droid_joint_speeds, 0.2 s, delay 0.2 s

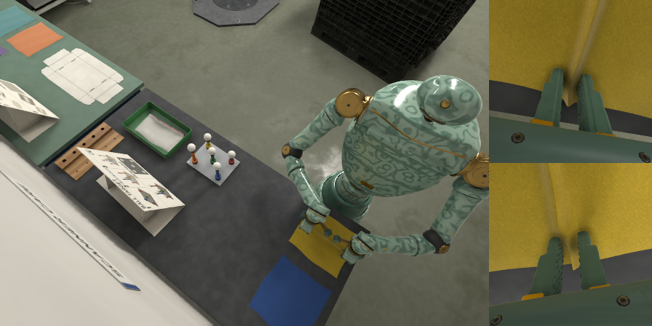R joints 38 24 -56 98 81 -121 6, 411 -122 14, 0 0 -100, 100 -1 0, 16. L joints 39 16 -56 93 79 -123 7, 416 80 14, 0 0 -100, -100 2 0, 16. Torso joints 367. Base. Camera 870 -198 1227, -41 -25 -88, -58 81 4

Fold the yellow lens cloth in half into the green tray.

[0.00, 0.00, 0.00, 0.00, 0.00, 0.00, 0.00, 0.91, 0.00, 0.00, -0.02, 0.02, -0.04, 0.00, 0.00, 0.91, 0.000, 0.000, 0.000, 0.00]
